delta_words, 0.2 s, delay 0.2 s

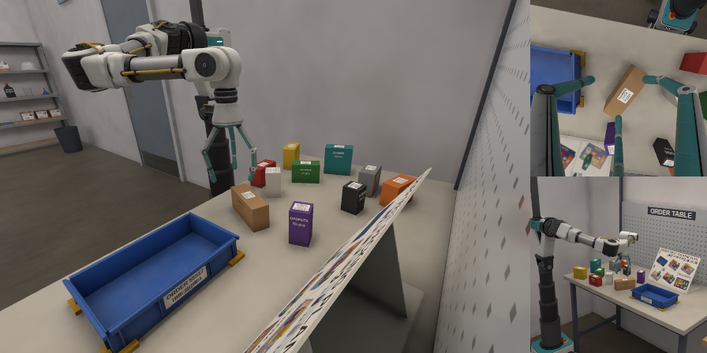R -104 282 662, -1 100 1, 85 1 53, 103, tips 0 -58 200, 50 29 200, -50 29 200. Base. Camera 432, -2 41 91, 100 4 0

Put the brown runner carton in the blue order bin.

R right 55 down 42 away 10 cw 4 open 1t500500500i500500500m500500500
